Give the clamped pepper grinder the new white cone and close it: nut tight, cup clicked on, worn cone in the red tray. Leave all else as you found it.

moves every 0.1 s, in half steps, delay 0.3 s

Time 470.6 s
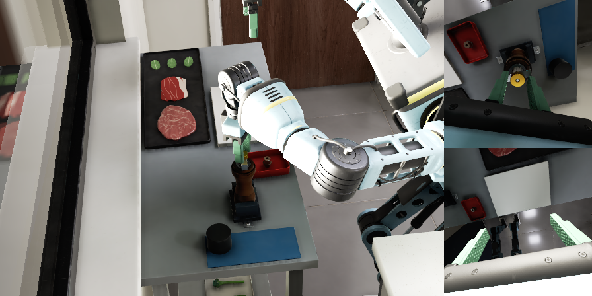C541 R500734648500600500490500600110e544704706 L492767552500600500460500408033e539727494

L500500500500394500500e502490500
L500500500500390500500
L500500500500388500500e504486499
L500500500500388498500
L500500500498388498500
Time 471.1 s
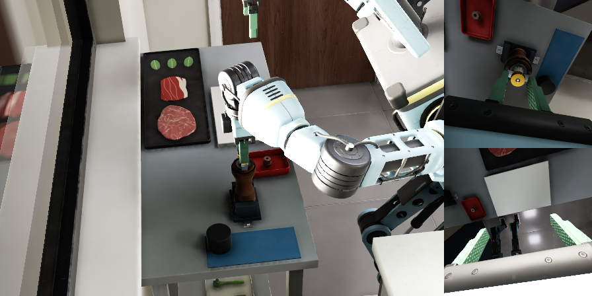C541 R500734648500600500490500600110e544704706 L492768552500600500534500406033e540725494

L500500500498388498500e504488501
L500500500498390500500
L500500500500390500500e506480501
L500500500500388500500
L500498500500388498500
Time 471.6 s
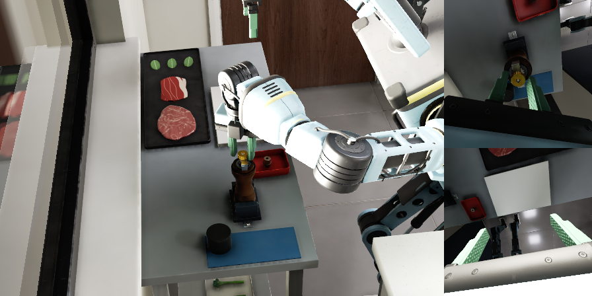C541 R500734648500600500490500600110e544704706 L492768552500600500596500473033e540722494

L500500500500390498500e503486503
L500500500498390500500
L500500500498388500500
L500500500500388500500e505482503
L500500500500388498500
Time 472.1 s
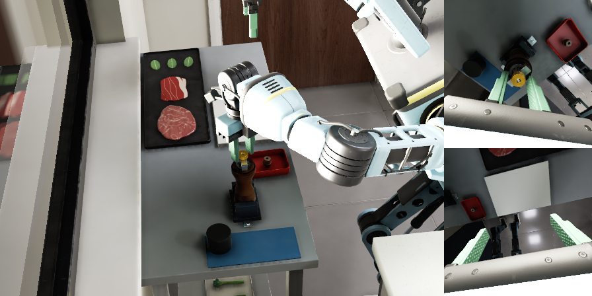C541 R500734648500600500490500600110e544704706 L492768552500600500565500576033e542717494

L500500500500390498500
L500500500500390500500e505480505
L500500500500388500500
L500500500500388500500e507478506
L500502500498390498500
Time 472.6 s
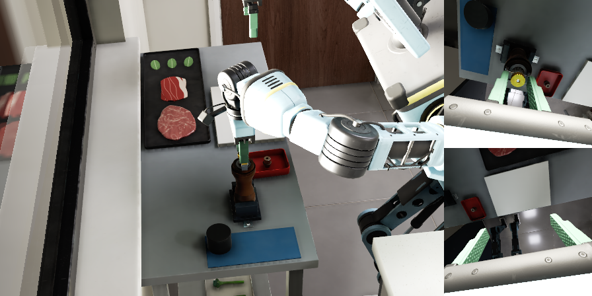C541 R500734648500600500490500600110e544704706 L492768552501600500476500597033e543714495

L500498500498390500500
L500500500500388500500e508476508
L500500500500388500500
L500498500500398500500
L500500500500436500500
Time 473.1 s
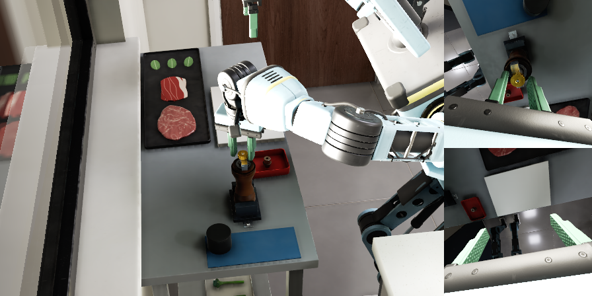C541 R500734648500600500490500600110e544704706 L491768552500600500402500517033e545707497

L500500500500476500500
hold
L500500500500502500467
hold
L500500500500500500500
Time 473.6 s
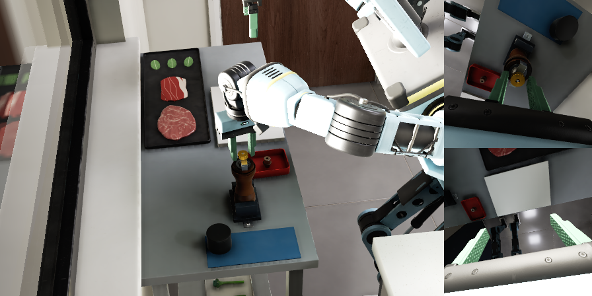C541 R500734648500600500490500600110e544704706 L492768552500600500405500468033e546705498

hold
hold
hold
hold
hold
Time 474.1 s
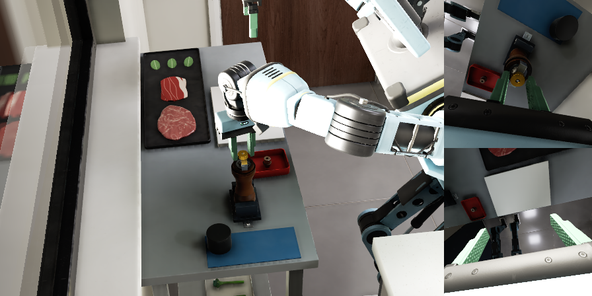C541 R500734648500600500490500600110e544704706 L492768552500600500405500468024e546705498

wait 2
L500500500500546500500e498504500
L500500500500594500500
L500500500500610500500e494520490
L500500500502610500500
L500500500502612500500e494522490
L500500500502612500500
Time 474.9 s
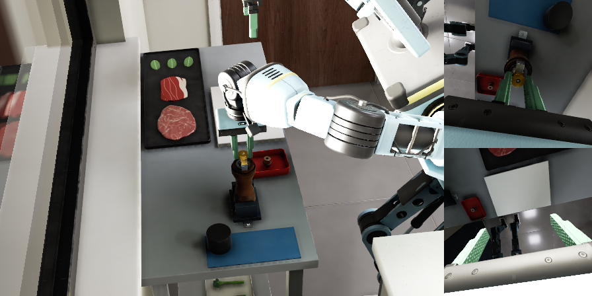C541 R500734648500600500490500600110e544704706 L492768552500600500400500502022e545706498

L500500500502610502500e495518493
L500500500502610502500
L500500500502612500500e495516495
L500500500502612500500
L500500500502610500500
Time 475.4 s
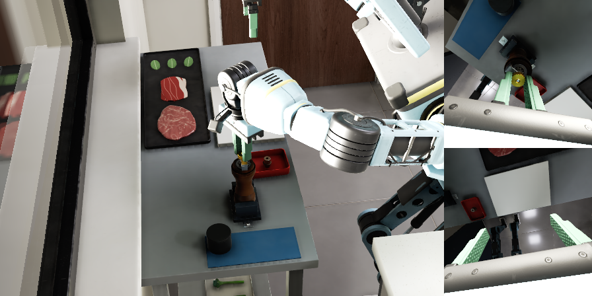C541 R500734648500600500490500600110e544704706 L492768552500600500451501587022e543712496

L500500500502610500500e497516495
L500500500502612500500
L500500500502612500500e497512497
L500500500502612500500
L500500500502612500500
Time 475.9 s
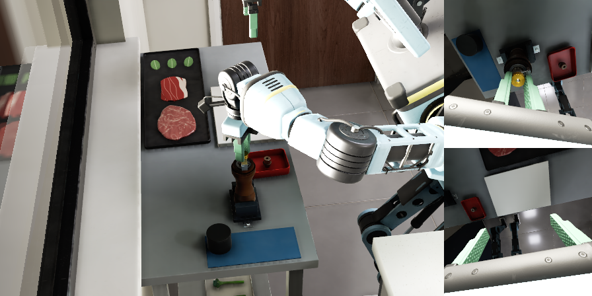C541 R500734648500600500490500600110e544704706 L492768552500600500560500580022e542718494

L500500498502610500500e497514497
L500500498502610500500
L500500500500612502500
L500500500500612502500e498508500
L500500500502612502500
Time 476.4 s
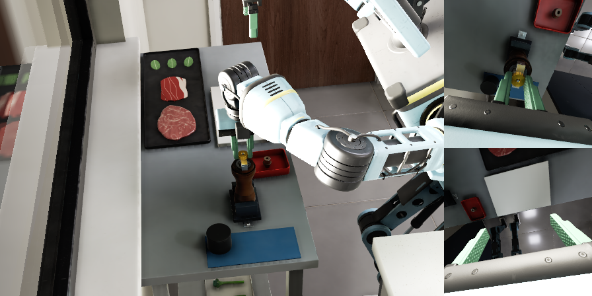C541 R500734648500600500490500600110e544704706 L492768552500600500600500499022e541721494

L500500500502610500500
L498500498502610500500e498510498
L498500500502612500500
L498500500502612502500
L498500500502604502511e498508500
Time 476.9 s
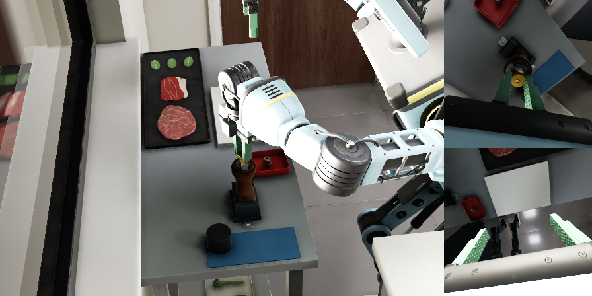C541 R500734648500600500490500600110e544704706 L492768552501600500549499413022e540725494

L500500500502564500500
L500500500502522500500
hold
L500500500500492500500
L500500500500454500500
